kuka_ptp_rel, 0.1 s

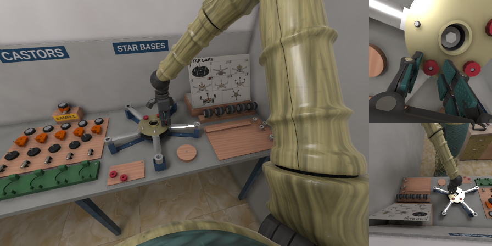R joints 138 17 19 106 -39 -43 131, 729 -187 102, 0 -1 -100, 99 -11 0, 40. Torso joints 576. Base. Head -24 42. Camera 127 -34 624, 68 -30 -66, -40 -91 0

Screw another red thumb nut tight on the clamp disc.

PTP_REL {A1 -1.03, A2 2.24, A3 2.27, A4 0.05, A5 -3.65, A6 -1.67, A7 -9.20}
SET_torso({t1 0.9})
